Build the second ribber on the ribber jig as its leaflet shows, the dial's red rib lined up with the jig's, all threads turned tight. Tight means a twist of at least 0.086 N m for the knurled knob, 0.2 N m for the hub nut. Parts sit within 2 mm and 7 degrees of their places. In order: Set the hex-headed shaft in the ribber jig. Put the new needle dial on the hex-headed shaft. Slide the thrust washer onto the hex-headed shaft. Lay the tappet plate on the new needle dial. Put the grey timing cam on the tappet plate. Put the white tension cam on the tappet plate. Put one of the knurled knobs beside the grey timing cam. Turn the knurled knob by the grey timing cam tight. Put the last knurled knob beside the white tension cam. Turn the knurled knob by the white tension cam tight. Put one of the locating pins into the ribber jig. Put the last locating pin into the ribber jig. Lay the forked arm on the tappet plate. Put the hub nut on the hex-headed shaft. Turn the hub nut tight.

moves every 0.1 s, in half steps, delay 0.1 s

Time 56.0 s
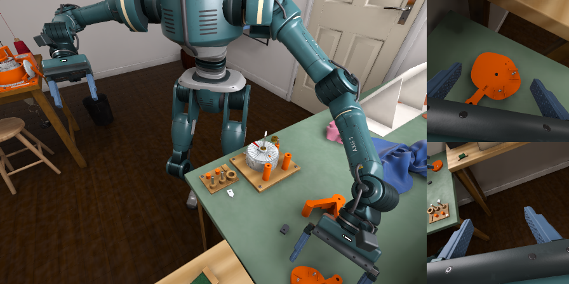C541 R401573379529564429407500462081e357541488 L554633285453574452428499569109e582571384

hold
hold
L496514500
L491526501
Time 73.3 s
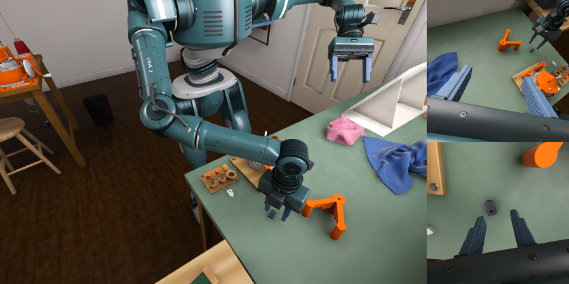C541 R537634326500600499577499437039e467570352 L601573398489564424401500514079e618530514

hold
hold
R500500500
R500502500502500499495
R500516500
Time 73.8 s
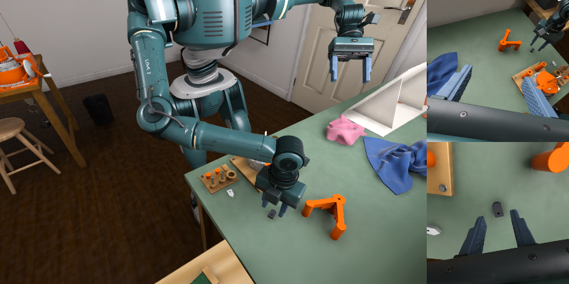C541 R536634328500600499578500438039e466571352 L601573398489564424401500514079e618530514

R499532498
R500534500
R500526500
R501514502
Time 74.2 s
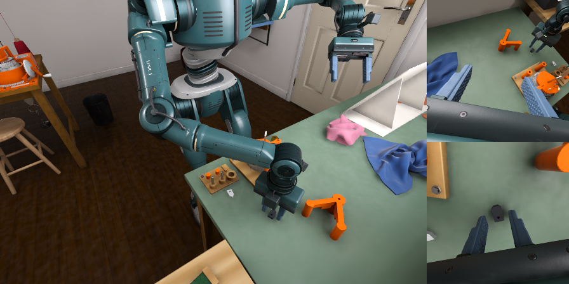C541 R536640328500600500578500437034e467572354 L601573398489564424401500514079e618530514

hold
hold
R499500498500500500466
hold
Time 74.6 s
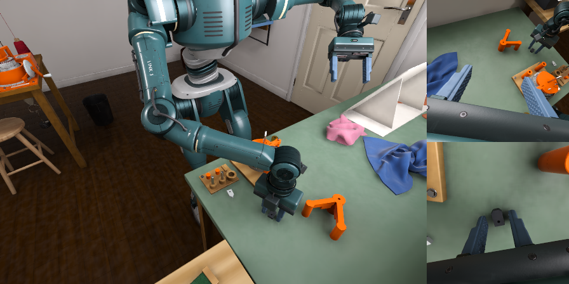C541 R536641328500600500578500438034e467573354 L601573398489564424401500514079e618530514

hold
hold
hold
hold
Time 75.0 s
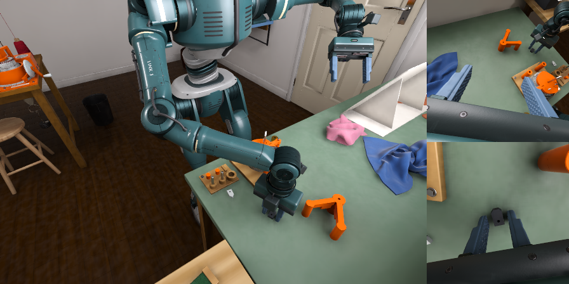C541 R536641328500600500578500438026e467573354 L601573398489564424401500514079e618531514

hold
hold
hold
hold
R501482506500498500500
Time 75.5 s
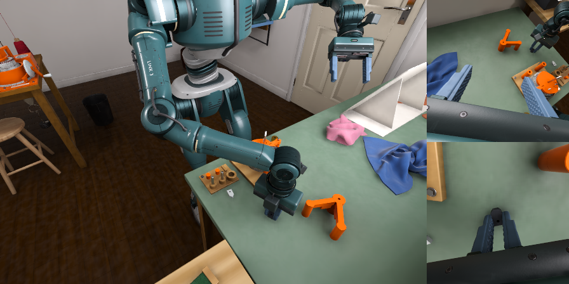C541 R536641328500600500578500438015e467573354 L601573398489564424401500514079e618531514

R501462518500496500500
R501446541500490500500
R502438564500484500500
R502432575500482500500
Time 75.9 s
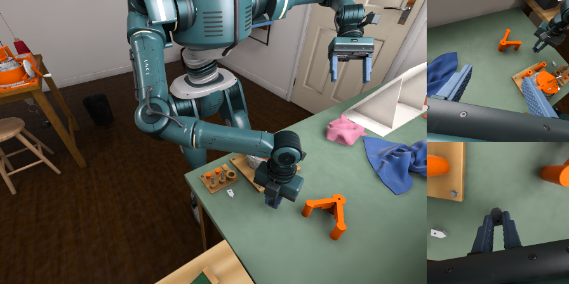C541 R537632335501600500581499442015e464571353 L601573398489564424401500514079e618531514

R502430580501482502500
R500428581503480501500e502496499
R501428582503480501500
R501428582501480502500
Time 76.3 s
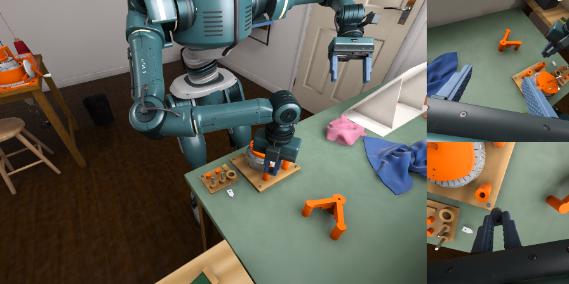C541 R537617352501600500589499454015e462570351 L601573398489564424401500514079e618530514

R504428583500480500500e525466483
R503434586503480501500e531444473
R501446590503480501500e537438476
R502478596503478501500e541468495
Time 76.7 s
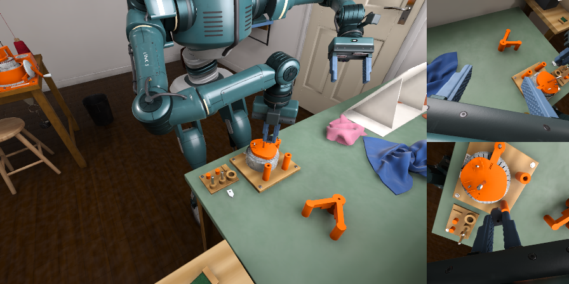C541 R538602370501600500595499468015e467563348 L601573398489564424401500514079e618531514

R503512597503476501500
R501550571500484500500
R501574538500492500500
R502568515502496499500
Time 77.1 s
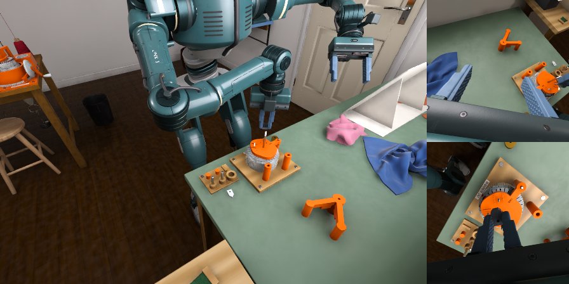C541 R539606386500600500598500481015e474562349 L601573398489564424401500514079e618530514

R501546509
R499522503
hold
hold
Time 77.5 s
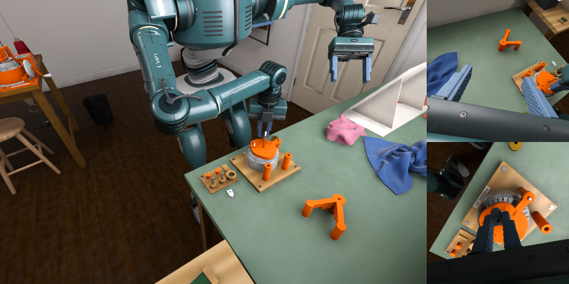C541 R539616388501600501598500482015e473566352 L601573398489564424401500514079e618530514

hold
R507506500498502501500
R512512500497504502500
R507512500
R502510499
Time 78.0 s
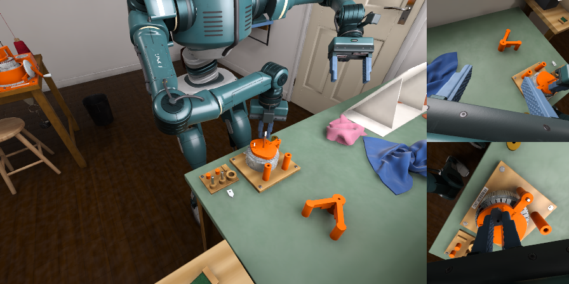C541 R540618388500600500598500481015e475567352 L601573398489564424401500514079e618530514

R500510500499500498500
R500512500
R500512500
R500510500
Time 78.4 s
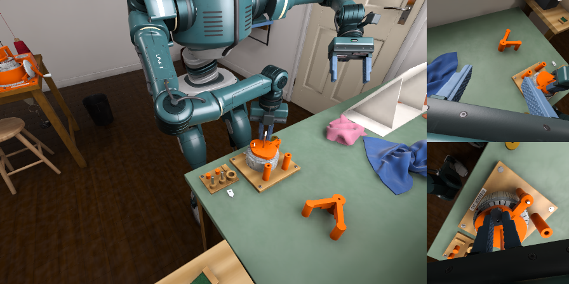C541 R540620388500600499598499481015e475567353 L601573398489564424401500514079e618530514

R500510500
R500510500
hold
R500502500
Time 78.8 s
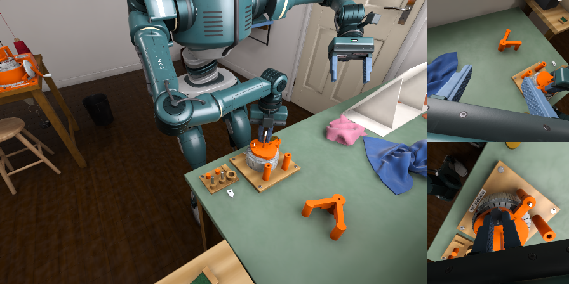C541 R540622388500600499598500481015e474568353 L601573398489564424401500514079e618530514

hold
hold
R500502500500500500512
hold
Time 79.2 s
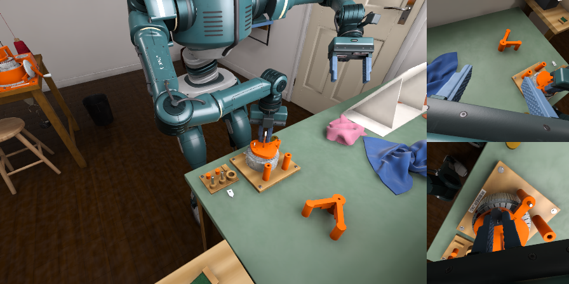C541 R540623388500600499598500481015e474568353 L601573398489564424401500514079e618530514

R500500500
hold
R500496500
R502480499
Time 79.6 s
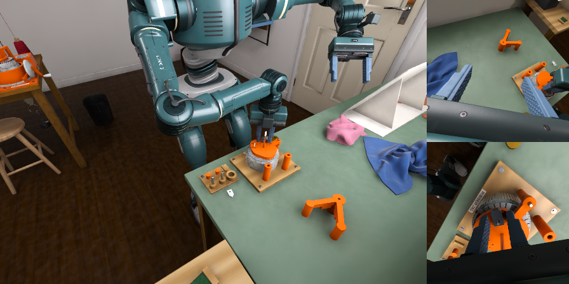C541 R540623388500600499598500481027e474568353 L601573398489564424401500514079e618530514

R502460499
R500440500
R498430497
R489430485500494500500
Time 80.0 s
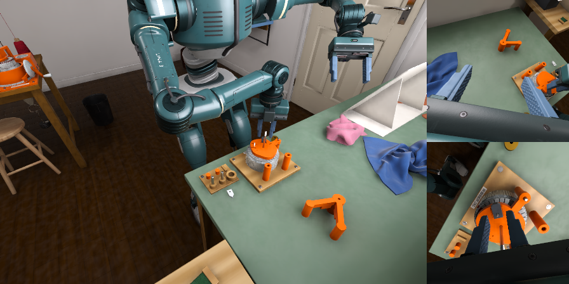C541 R540615388501600499598499481027e475565352 L601573398489564424401500514079e618530514

R476438470500488500504
R459462445501478502500
R445488425501470502505
R442524423500470500500
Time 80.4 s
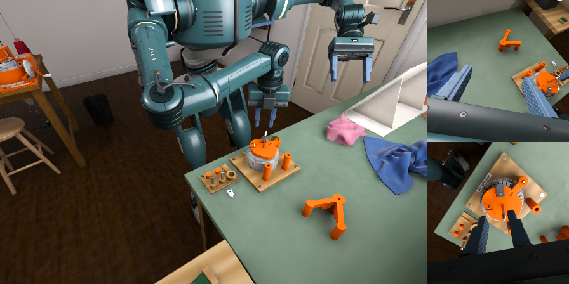C541 R535602382501600499599499490031e470558346 L601573398489564424401500514079e618530514

R446552430500472500500
R448566433500474500500
R450568434500474500504
R450570434500474500500
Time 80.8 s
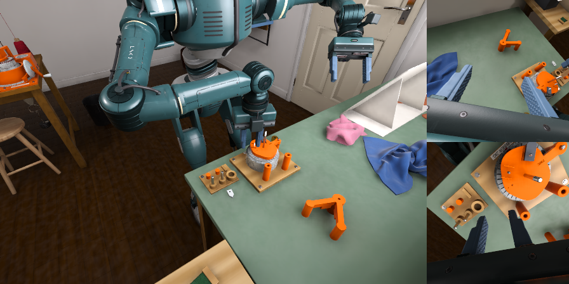C541 R523611366501600500599499511034e451557344 L601573398489564424401500514079e618530514

R452570437500474500500
R459570445500478500500
R468568456500482500500
R478556469498488501500
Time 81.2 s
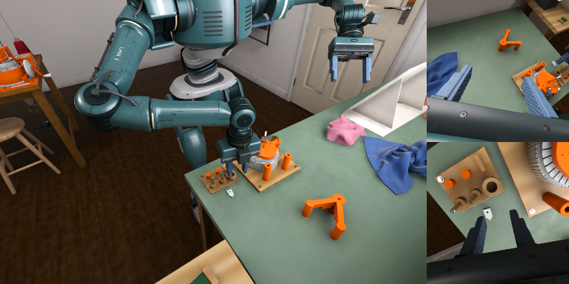C541 R513626352500600500595500530038e439558346 L601573398489564424401500514079e618530514

R484540479498492501503
R492518491
hold
R500500500
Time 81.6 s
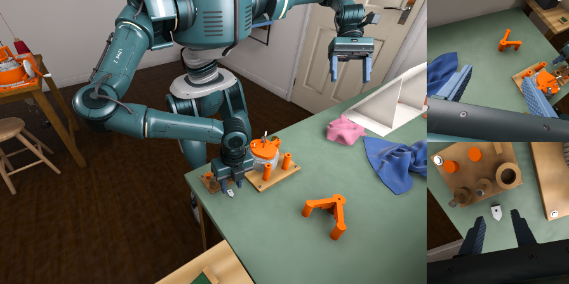C541 R509635347500600500593500536041e437559347 L601573398489564424401500514079e618530514

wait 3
R498516501500502500493
R497532502502504499500
R497534502
R500524500
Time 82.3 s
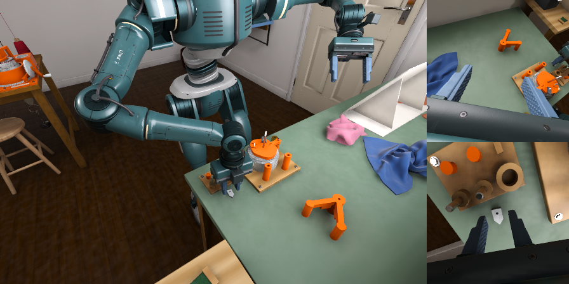C541 R508639348500600500594500535034e437561347 L601573398489564424401500514079e618530514

R501514502
R500504500
hold
R500500500500500500466
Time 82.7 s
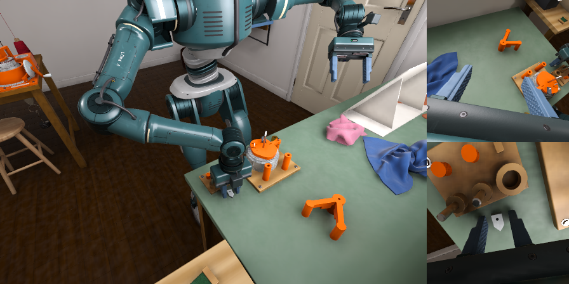C541 R508642348500600500594500535034e438562348 L601573398489564424401500514079e618530514

hold
hold
hold
hold
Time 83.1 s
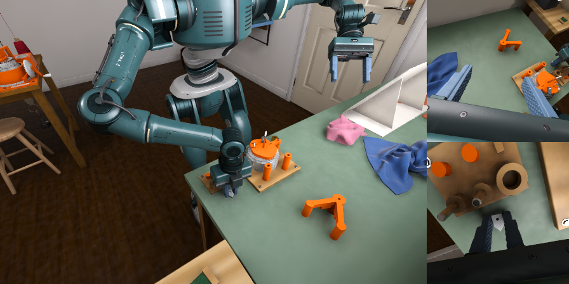C541 R508642348500600500594500535016e438562348 L601573398489564424401500514079e618530514

hold
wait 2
R501478502500504500500
R503454505498510501500
R509430511500524500500
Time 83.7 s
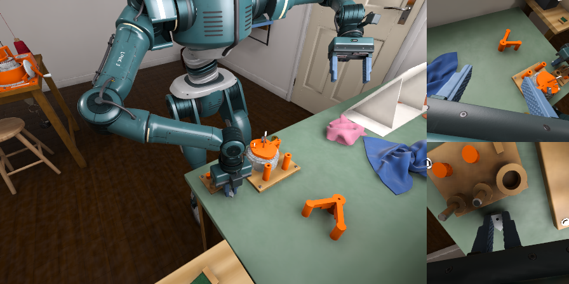C541 R508642348500600501594500534015e437562348 L601573398489564424401500514079e618530514

R512418521500538500500
R519430528500556500500
R522458538501568502500
R526476541501572502500
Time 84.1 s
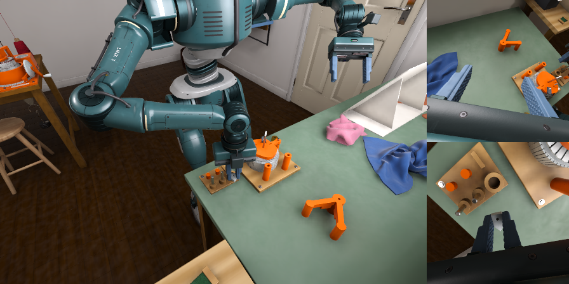C541 R511625352501600500600499505015e437558346 L601573398489564424401500514079e618530514

R526482541501574502500
R526484541500576500500
R526484541500574500500
R526484541500574500500
